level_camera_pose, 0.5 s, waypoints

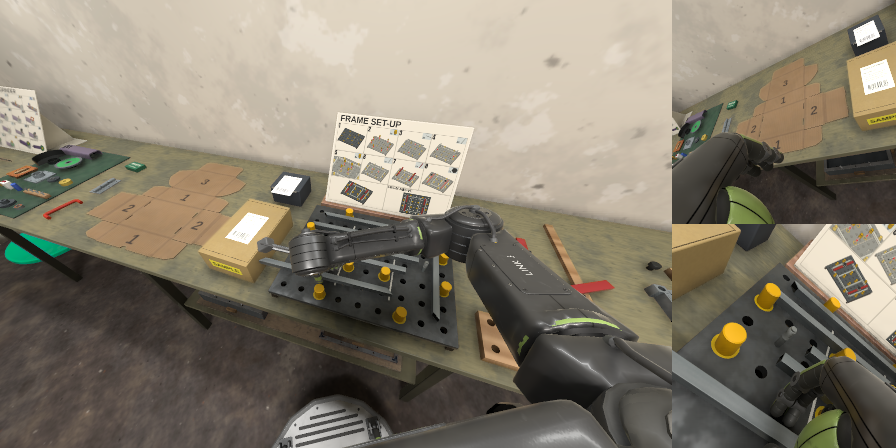R -34 513 328, -2 100 -7, 28 7 96, 23, tips 15 28 124, 24 66 125, 6 65 125, -10 40 66, -21 39 59. L -472 211 120, 0 100 0, 18 0 -98, 96, tips 15 12 123, 21 -106 124, 4 -106 125, -13 -107 122, -28 -104 102. Base. Head -10 45. Camera 1389, 0 71 71, 100 0 0
R491628332498600493528507596023t500500500i500500500m500500500r500500500l500500500 L382553280500600500518500402096t500500500i500500500m500500500r500500500l500500500 B500500500 E500500

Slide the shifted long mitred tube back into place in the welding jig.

R491628332498600493528507596011t500503500i500491500m500492500
